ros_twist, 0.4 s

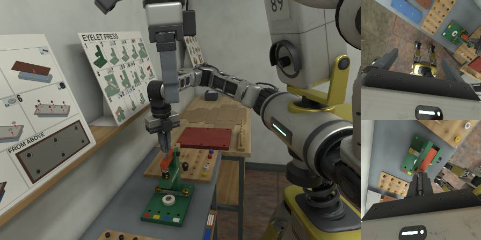R 424 -201 1055, 0 0 -100, -91 -41 0, 12. L 376 147 1347, 0 0 -100, 0 -100 0, 110. Base. Camera 369 530 1429, -1 -94 -35, -100 4 -8

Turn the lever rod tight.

right_twist: {linear: {x: 0.001, y: 0.001, z: -0.001}, angular: {x: -0.01, y: 0.01, z: -1.66}}
right_gripper: {position: 0.000}
left_twist: {linear: {x: 0.000, y: 0.000, z: 0.000}, angular: {x: 0.00, y: 0.00, z: 0.00}}
left_gripper: {position: 0.110}
cmd_vel: {linear: {x: 0.000, y: 0.000}, angular: {z: 0.000}}
